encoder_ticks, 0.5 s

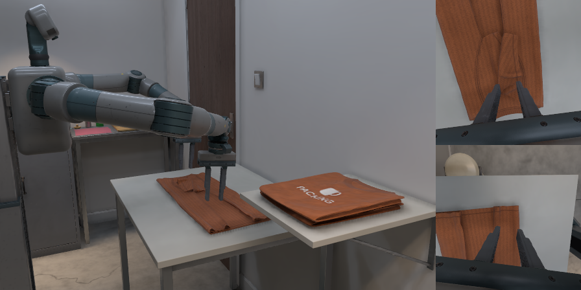R joints 84 52 -99 100 87 -81 -31, 578 -330 917, -9 0 -100, -98 18 9, 39. L joints 93 26 -116 85 -81 68 -34, 642 159 898, -9 0 -100, -100 0 9, 38. Torso joints 775. Base. Camera 61 -1531 1411, 40 89 -23, 91 -41 -1
3003,2637,924,3188,3043,1128,1695,39,3102,2346,730,3020,1128,2825,1659,38,775,0,0,2048

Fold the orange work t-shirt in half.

3005,2633,924,3192,3042,1126,1703,39,3101,2354,731,3022,1129,2823,1654,38,775,0,16,2048
